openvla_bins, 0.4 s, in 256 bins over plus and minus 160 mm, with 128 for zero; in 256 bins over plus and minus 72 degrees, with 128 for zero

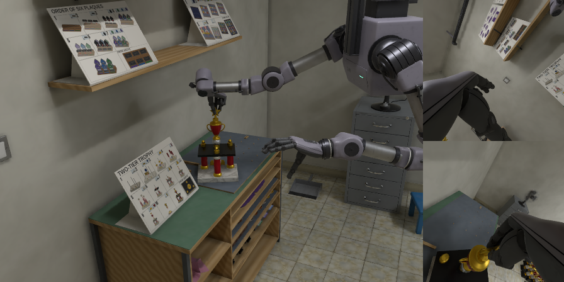R 19 -149 1958, 4 92 39, 57 -34 75, 2, tips 10 36 124, 21 50 125, 5 56 125, -12 43 55, -28 40 51. L 212 68 1248, -73 66 20, 68 72 10, 96, tips 15 12 123, 26 -105 124, 5 -106 125, -16 -106 122, -40 -102 103. Base. Camera 975, -4 -92 -38

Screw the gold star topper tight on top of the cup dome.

128 119 124 127 109 119 13 124 117 130 128 133 129 128 134 130 128 128 128 128 128 128 128 128 128 128 128 128 255 128 128 128 128 128 128 128 128 128 128 128 128 128 128 128 128 128 128
